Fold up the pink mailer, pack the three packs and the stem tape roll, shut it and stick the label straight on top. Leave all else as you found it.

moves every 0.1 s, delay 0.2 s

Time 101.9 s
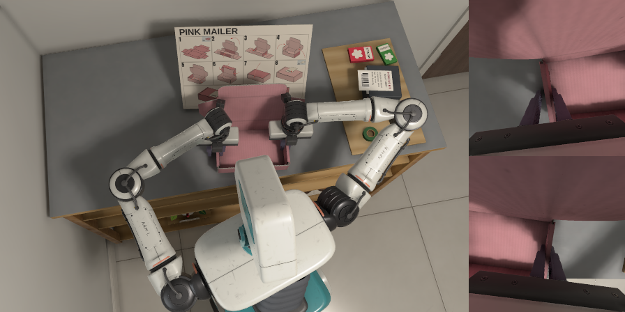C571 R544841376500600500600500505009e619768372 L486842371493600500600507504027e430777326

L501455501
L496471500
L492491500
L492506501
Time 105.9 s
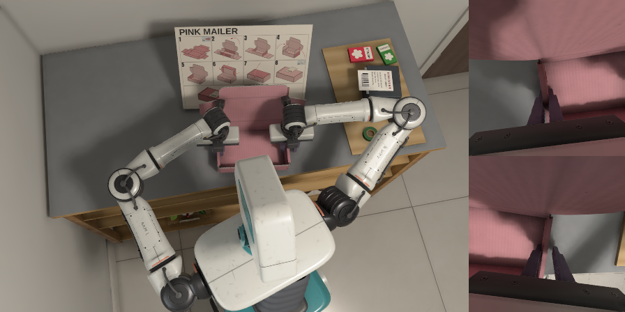C571 R547841374506600501600494504029e618767373 L488843371499600500600501504009e430778326

R495486499499500503500
R492469500500500506500 L498503501
R494457501
R499455500500500501500e499485493
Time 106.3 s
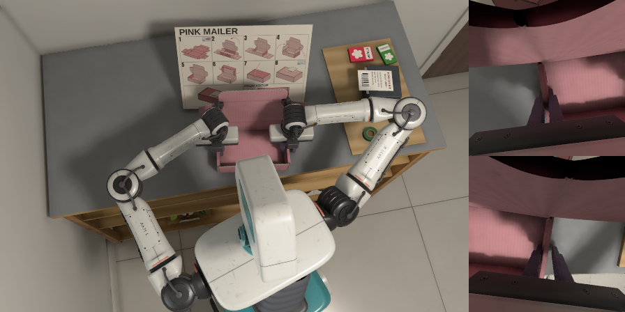C571 R547841373505600500600495504026e618767372 L488843371501600500600499504009e429778325

R504470500e503491493
R508490501e507501495 L499503500500500500521
R507506501e506506498 L499502500
R504514501e504507500 L499501500
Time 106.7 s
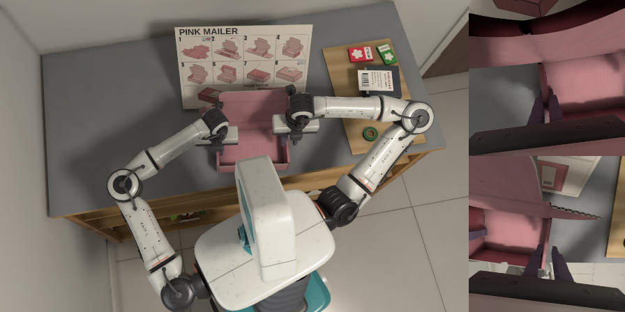C571 R545823373499600501600500504026e620763368 L488843371500600500600500504009e429778325

R501516500e502506502
R500514500e501504502
R501513500
L501497501
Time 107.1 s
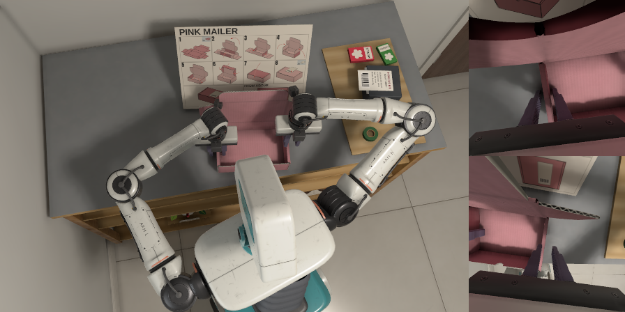C571 R547826373499600501600501504026e622765368 L488843371500600500600500504030e429778325

L501480501
L500460501
L500451501
L500454501
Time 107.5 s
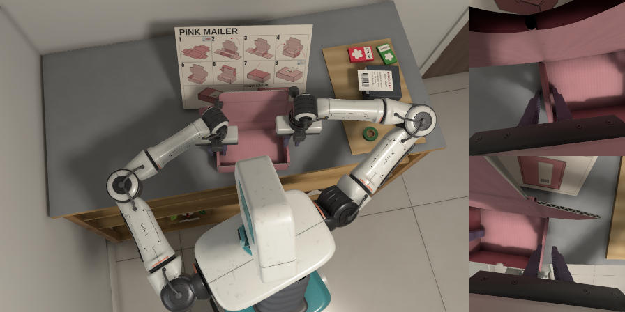C571 R547826373498600501600502504026e623766368 L488839371500600500600500504030e429776325

L500473501
L500492501
hold
hold
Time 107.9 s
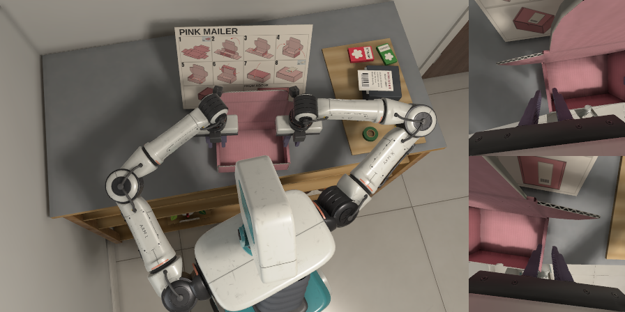C571 R547826373498600501600502504026e623766368 L488821371500600500600500504030e431768324

hold
hold
L501502503
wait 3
L493504505
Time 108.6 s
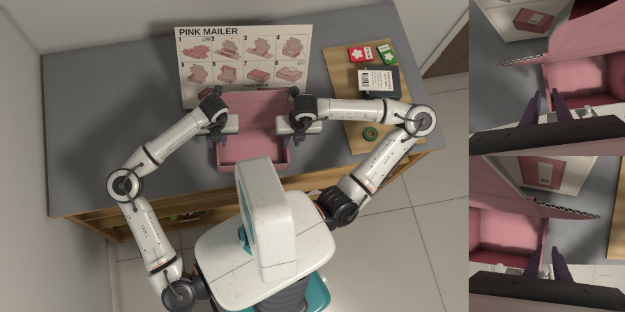C571 R547826373498600501600502504026e623766368 L488821371500600500600500504030e432768324

L487508508
L490512506
L496515503
L499515501
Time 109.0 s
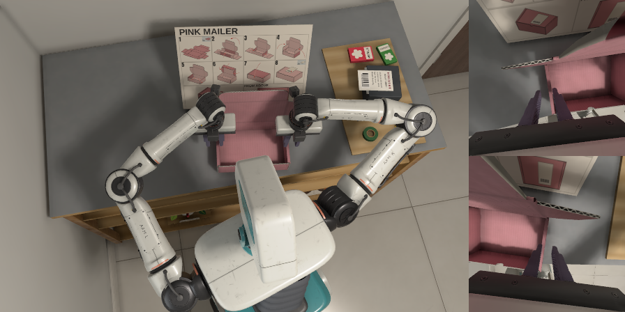C571 R547826373498600501600502504026e623766368 L485823373500600500600500504030e431769324

L499515501
L499515501
hold
hold
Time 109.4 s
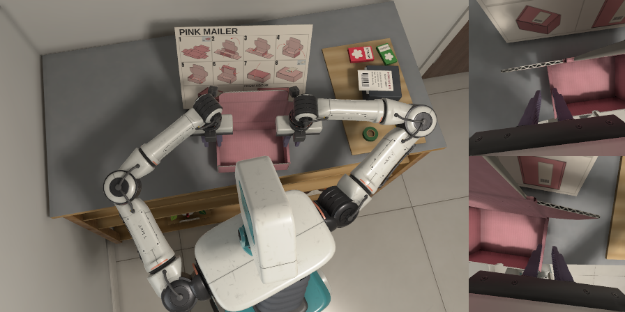C571 R547826373498600501600502504026e623766368 L485826373501600501600499504030e429771323

hold
R502504500 L499496499
R502495500 L501480495e506482497
R501487500 L509474483e503480495
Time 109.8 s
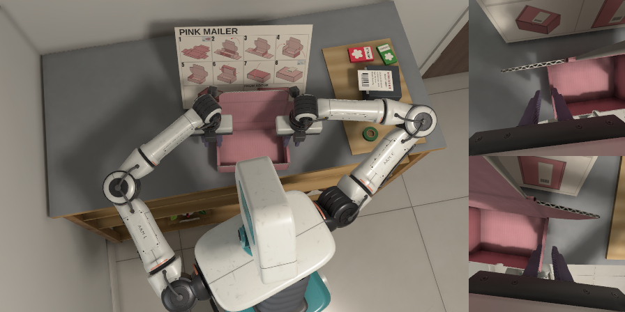C571 R547826373498600501600502504026e623766368 L485826373502600501600498504030e429771323

R500481499 L516481470
R499480500 L519490463
R500482501 L519494463
R500489500 L512497476
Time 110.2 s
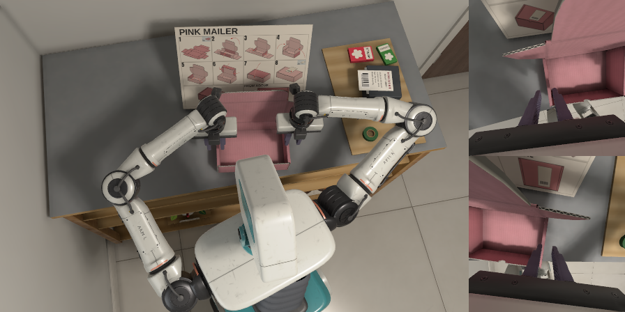C571 R548821373500600500600500504026e622764368 L488818366500600500600500504030e429765321

R500497500
L501500500
hold
hold
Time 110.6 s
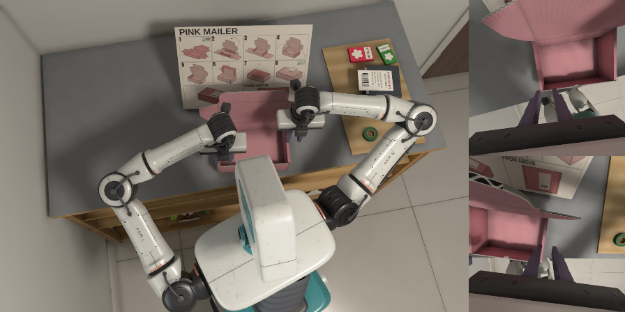C571 R548816373500600500600500504026e621762367 L493816356500600501600500504030e429763320

hold
hold
R500501500 L500500499
hold
hold
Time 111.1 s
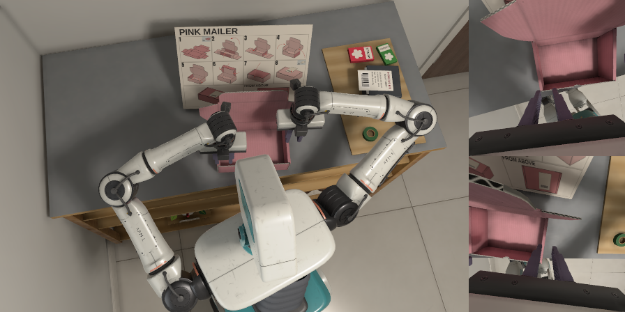C571 R548816373500600500600500504026e621762367 L494816356500600500600500504030e429763320

hold
B500500496
B500500484
B500500467
L501501500 B500500452
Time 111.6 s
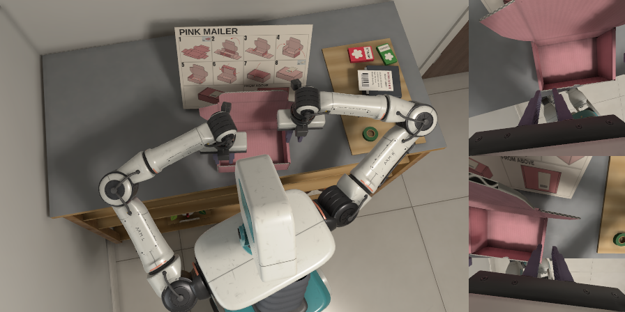C571 R548816373500600500600500503026e622762367 L494816356500600500600500503030e429763321

R501500500 B500500442
R501500500 L501500500 B500500436
L501500500 B500500436
B500500441
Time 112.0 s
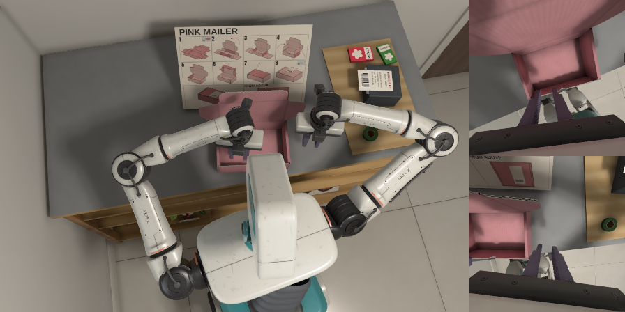C571 R563816368500600500599500488026e633762353 L507816360500600500599500488030e436763333

B500500451
B500500465
L499500500 B500500483
hold
